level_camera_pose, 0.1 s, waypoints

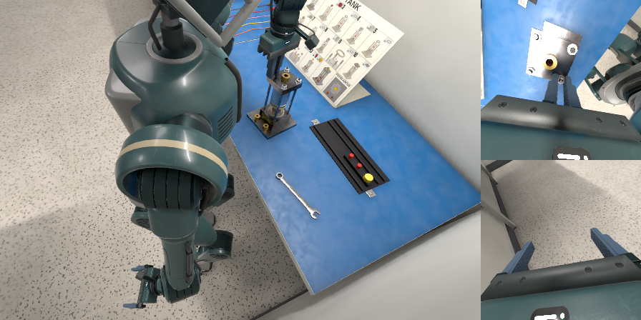R -314 1090 123, -82 57 0, 1 0 100, 110. L 136 475 621, 0 100 -1, -78 0 -63, 12. Base. Camera 1568, 7 84 55, 100 -9 0
R421772281418557500501500600110 L534619405500600499422500437012 B500500500

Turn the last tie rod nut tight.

L534619405500600499402500482009
